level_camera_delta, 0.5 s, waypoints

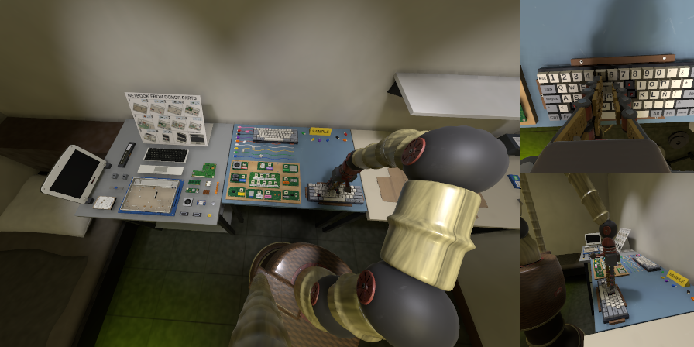R 380 859 348, 0 100 0, 100 0 -6, 14. Base. Camera 916, 0 89 45, 100 0 0

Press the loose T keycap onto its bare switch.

R500506500500500500515 B500500500
